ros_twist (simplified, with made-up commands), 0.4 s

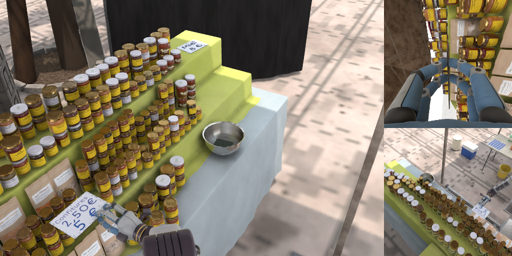R 610 578 357, -2 100 -1, 0 -1 -100, 0, tips 18 -6 146, 18 7 146, -18 7 146, -18 -6 147. Base. Camera 108 -140 1313, 66 46 -60, 55 -83 -3

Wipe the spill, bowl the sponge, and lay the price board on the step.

twist: {linear: {x: 0.000, y: 0.000, z: 0.000}, angular: {x: 0.00, y: 0.00, z: 0.00}}
gripper: {position: 0.000}
thumb: {thumb_x: 0.000, thumb_y: 0.000, thumb_z: 0.000}
index: {index_x: 0.000, index_y: 0.000, index_z: 0.000}
middle: {middle_x: 0.000, middle_y: 0.000, middle_z: 0.000}
ring: {ring_x: 0.000, ring_y: 0.000, ring_z: 0.000}
cmd_vel: {linear: {x: 0.122, y: -0.001}, angular: {z: 0.004}}
